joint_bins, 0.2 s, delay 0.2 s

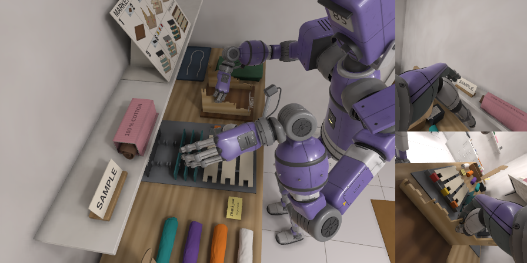R joints 10 53 11 105 87 -71 -85, 408 -340 115, 37 -4 -93, 17 99 3, 1, tips 15 38 125, 23 55 125, 5 53 125, -10 43 55. L joints 74 34 -13 126 24 -96 82, 551 206 518, 70 -46 -55, -68 -66 -31, 96, tips 15 12 123, 21 -106 124, 4 -106 125, -13 -107 122. Torso joints 486. Base. Camera 581 590 1026, -4 -63 -77, -99 13 -5

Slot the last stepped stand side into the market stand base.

128 127 128 128 128 128 128 0 128 128 128 128 128 128 128 128 128 128 128 128 128 128 128 128 128 128 128 255 128 128 128 128 128 128 128 128 128 128 128 128 128 128 128 128
